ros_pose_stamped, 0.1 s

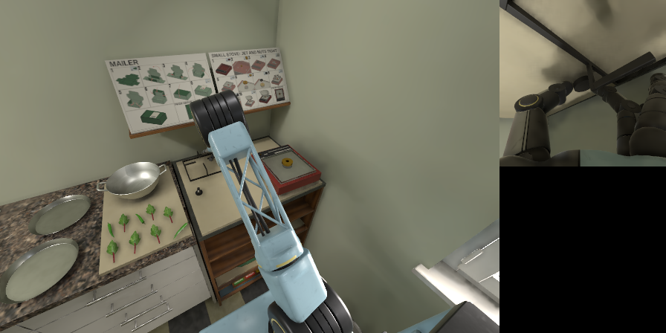R 952 -110 46, 43 -28 -86, 71 69 13, 32, tips 0 -30 175, 30 118 162, 0 25 177, -30 121 160. Camera 17 164 724, 70 -35 -63, -45 -89 0
pose: {position: {x: 0.9518, y: -0.1102, z: 0.0461}, orientation: {x: 0.394, y: 0.879, z: -0.042, w: 0.264}}
gripper: {position: 0.0323}
thumb: {thumb_x: 0.0000, thumb_y: -0.0303, thumb_z: 0.1753}
index: {index_x: 0.0303, index_y: 0.1183, index_z: 0.1624}
middle: {middle_x: 0.0000, middle_y: 0.0254, middle_z: 0.1769}
ring: {ring_x: -0.0303, ring_y: 0.1208, ring_z: 0.1603}

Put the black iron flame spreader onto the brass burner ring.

pose: {position: {x: 0.9519, y: -0.1080, z: 0.0440}, orientation: {x: 0.365, y: 0.889, z: -0.070, w: 0.268}}
gripper: {position: 0.0504}
thumb: {thumb_x: 0.0000, thumb_y: -0.0383, thumb_z: 0.1753}
index: {index_x: 0.0303, index_y: 0.1243, index_z: 0.1565}
middle: {middle_x: 0.0000, middle_y: 0.0364, middle_z: 0.1779}
ring: {ring_x: -0.0303, ring_y: 0.1245, ring_z: 0.1570}
